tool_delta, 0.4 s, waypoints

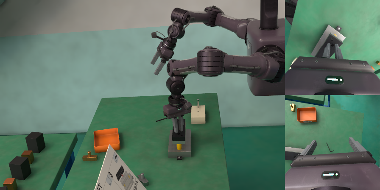R -10 767 2056, -56 83 2, -11 -10 99, 110. L 70 930 1697, 0 100 0, -91 0 -41, 15. Base. Camera 1053, -4 41 91, 100 9 0

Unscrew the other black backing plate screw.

R500501500500500500500 L498500499500500595500 B500500500
